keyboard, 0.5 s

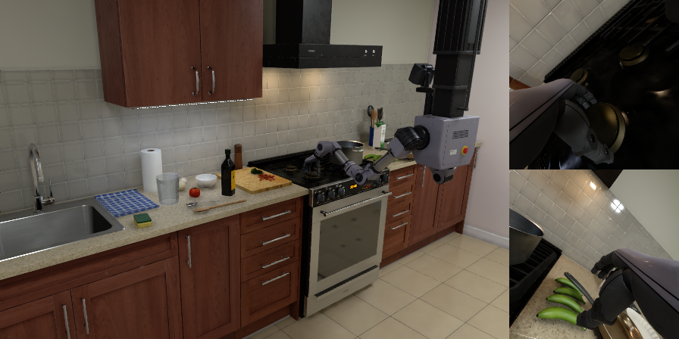R 999 556 2677, -25 85 47, -40 -53 75, 76, tips 15 1 124, 25 93 125, 5 92 125, -15 93 122, -37 91 108. L 378 732 2461, 0 100 0, 57 0 -82, 82, tips 15 6 124, 25 -91 125, 5 -91 125, -14 -88 122, -36 -83 111. Base. Camera 1660, 0 28 96, 100 0 0

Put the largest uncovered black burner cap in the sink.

L> r17 x18 thumb 1 -21 -1 index -1 12 1 middle 0 7 -1 ring 0 2 0
